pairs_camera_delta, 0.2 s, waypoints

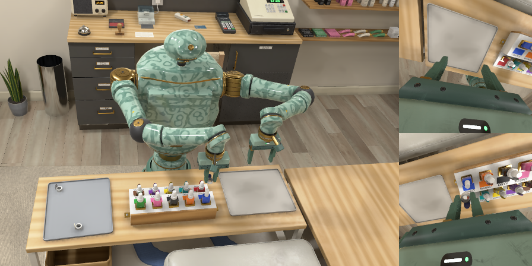R 42 174 1525, -10 78 62, -98 3 -19, 22. L 242 106 1597, -10 77 62, -97 6 -23, 80. Base. Camera 1268, 9 -78 -62

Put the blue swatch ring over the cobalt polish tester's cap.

R: position x=-3 y=+0 z=-1 rotation rx=+0.2 ry=+0.2 rz=-0.2 grip=-22 | L: position x=-4 y=-2 z=-2 rotation rx=+0.1 ry=+0.5 rz=+0.2
